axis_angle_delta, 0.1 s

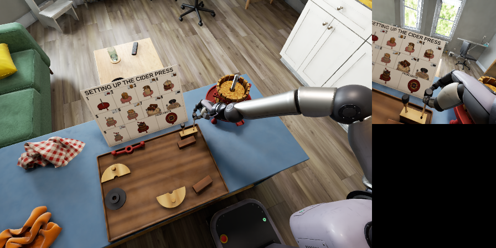R 586 159 189, 12 54 -83, 98 -18 3, 7, tips 13 25 105, 13 52 105, 5 38 52, -8 36 47. Base. Camera 208 348 850, 46 -18 -87, -36 -93 0

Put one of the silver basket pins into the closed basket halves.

position: 0.0 0.0 0.2; gripper: 0.0; thumb: 0.1 0.9 -0.2; index: 0.1 -0.8 -0.2; middle: 0.0 0.0 0.0; ring: 0.0 0.0 0.0
base: 0.0 0.0 0.0
